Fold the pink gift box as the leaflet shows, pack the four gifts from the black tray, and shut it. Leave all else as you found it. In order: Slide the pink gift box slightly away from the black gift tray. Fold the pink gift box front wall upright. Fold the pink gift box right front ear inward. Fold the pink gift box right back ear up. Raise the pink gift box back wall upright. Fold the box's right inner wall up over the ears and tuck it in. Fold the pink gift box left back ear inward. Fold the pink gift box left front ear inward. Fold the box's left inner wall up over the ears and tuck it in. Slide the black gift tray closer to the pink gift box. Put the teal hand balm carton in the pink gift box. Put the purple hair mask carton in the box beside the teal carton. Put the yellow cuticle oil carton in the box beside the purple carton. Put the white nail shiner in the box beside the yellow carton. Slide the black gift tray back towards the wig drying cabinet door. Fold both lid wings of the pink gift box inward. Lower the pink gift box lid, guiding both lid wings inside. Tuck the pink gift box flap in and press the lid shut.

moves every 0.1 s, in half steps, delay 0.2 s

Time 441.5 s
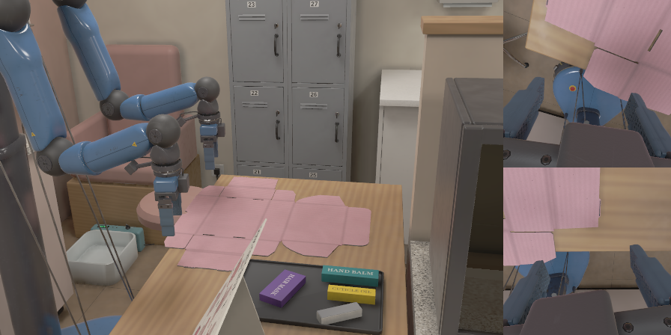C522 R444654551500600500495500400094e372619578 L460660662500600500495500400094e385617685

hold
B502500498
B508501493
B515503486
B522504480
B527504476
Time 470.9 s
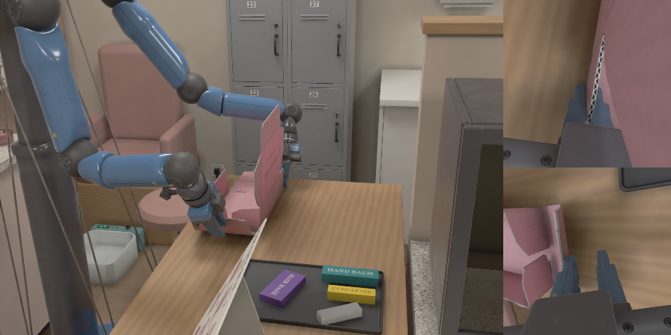C522 R472661559529587541486546412030e387619575 L514677653485585449403498525006e447606686

R519486564
R519492564
R519502564503498500500
R520512562507498499500
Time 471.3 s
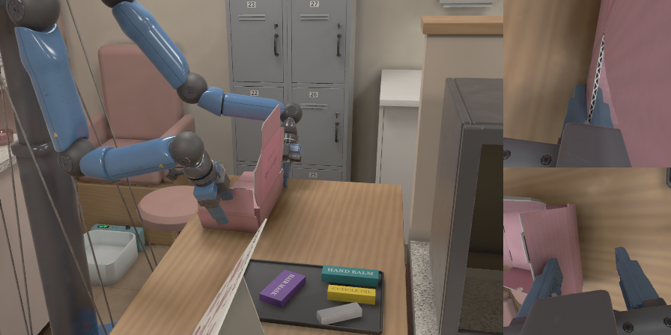C522 R475655571530586541487546412062e386619578 L514677653485585449403498525006e447606686

R518528553509498498500
R516540544509498498470
R510532531
R507516518
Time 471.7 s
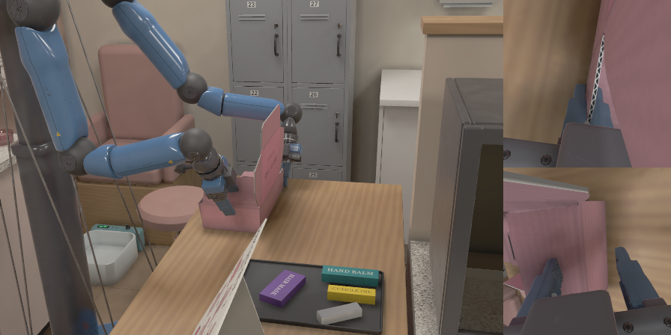C522 R479657585530584545488550414063e386620580 L514677653485585449403498525006e447606686

hold
hold
R504504499500500500488
hold
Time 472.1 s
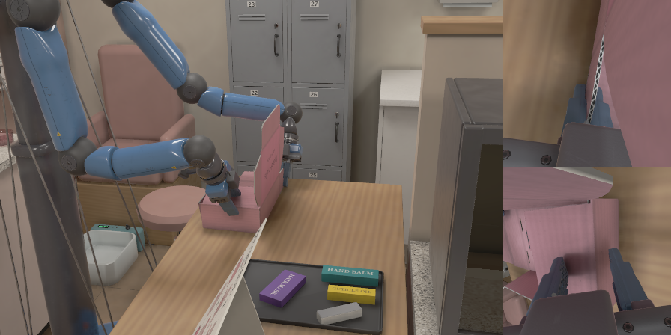C522 R480661589530583547489552415042e385620581 L514677653485585449403498525006e447606686

R503504497497500500500
R505508496485504497500
R506514498473506496509
R504518499469508494500
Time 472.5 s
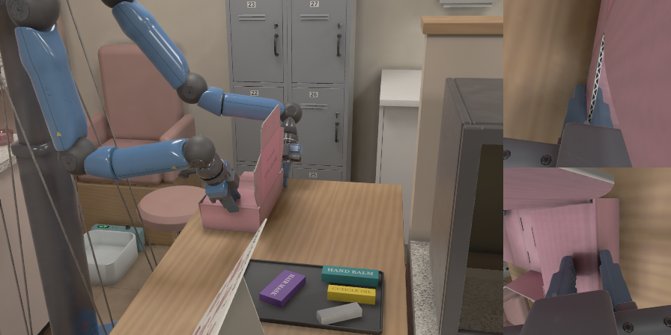C522 R480661590531583547489552415030e385620581 L514677653485585449403498525006e447606686

R505518496468508493500
R506522495467510491500
R507526496468510490500
R506526498470510489500
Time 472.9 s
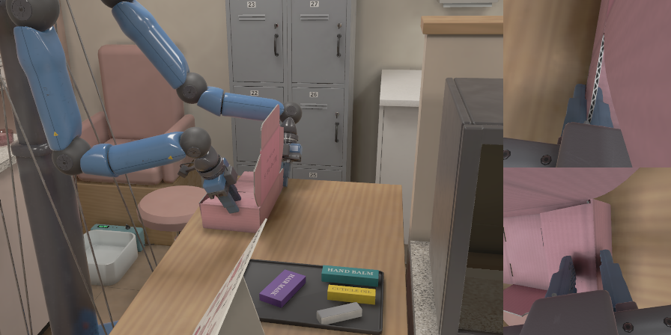C522 R480662590537589528487535407033e380620583 L514677653485585449403498525006e447606686

R506522498470510489500
R503524497471512487500
R505524496472512484500
R505526496473512483500
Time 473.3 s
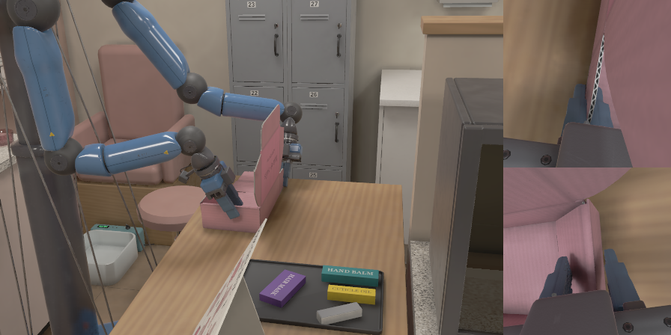C522 R481666590546589505481515403039e375621584 L514677653485585449403498525006e447606686

R503522495476512483500
R499512483478506492500 L498516501
R497504471483500501500 L498516504
R495498465485498504500 L499516506
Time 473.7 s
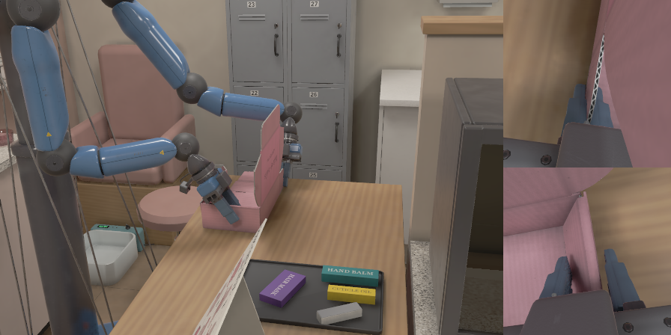C522 R481671590556581484473499404039e370621583 L514677653485585449403498525006e447606686

R491498461484498506500 L499516508
R488502466487500506500 L500518513
hold
hold
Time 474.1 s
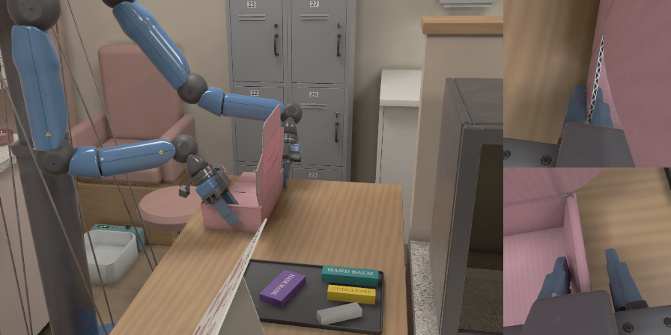C522 R481670585557579477475490404042e370621583 L514677653485585449403497525006e447606686

hold
R495514488
R495526488
R495536488
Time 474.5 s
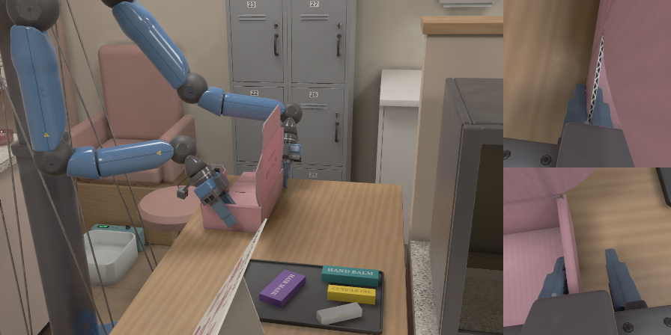C522 R480670584557579476475489404041e369621583 L514677653485585449403497525006e447606686

R498538488
R498540488
R498542488
R498540488
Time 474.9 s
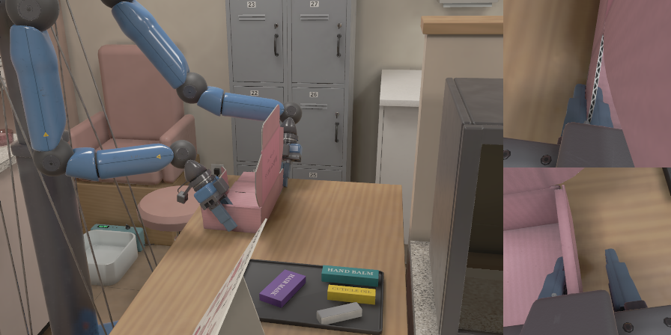C522 R480674584557579476475489404041e369620583 L514677653485585449403498525006e447606686

hold
hold
hold
R503526497499500496460 L501512507
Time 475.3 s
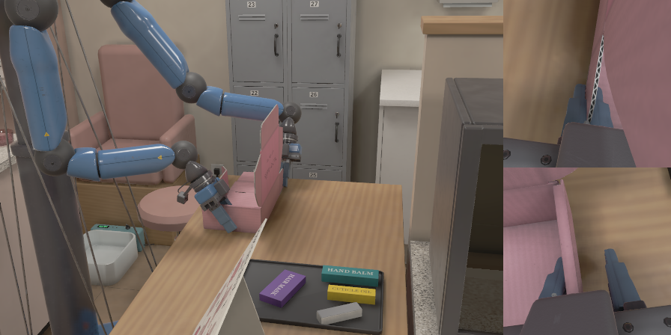C522 R480675584555580477475489404040e370620583 L514677653486585449403499525006e447606686

R505514506508500494500 L501508504
R509504514511500491500 L501504502
R510496518510500490500 L503500500501502502512
R506498513505502493500
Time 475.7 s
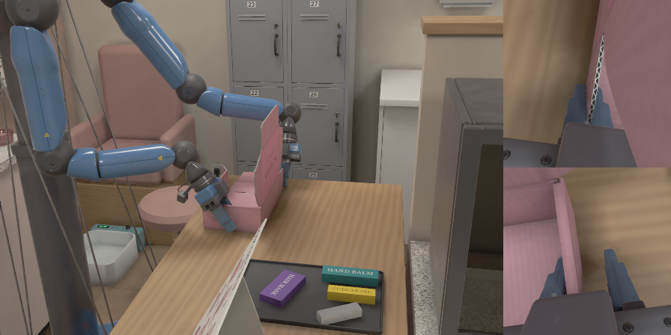C522 R480675585554582481476494403039e370621583 L514677653486585449403498525006e446606687

L501500502500500500500
R502498499
hold
hold
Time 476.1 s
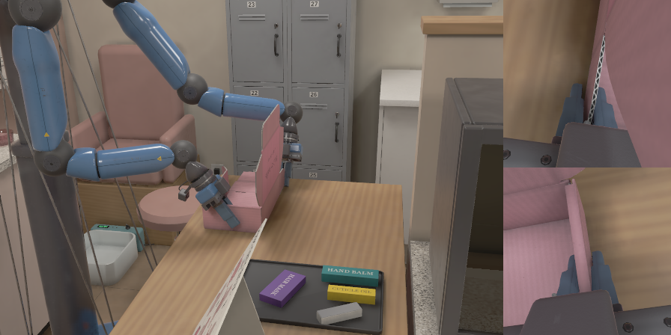C522 R481674588557581486476500403013e369621583 L515677653485585449403498525018e446606687

R502502499 L497500500500498500500
R500512500 L488492505504484505500
R500522500 L479484507506470508500
R499522498500500497500 L475484505508464509500
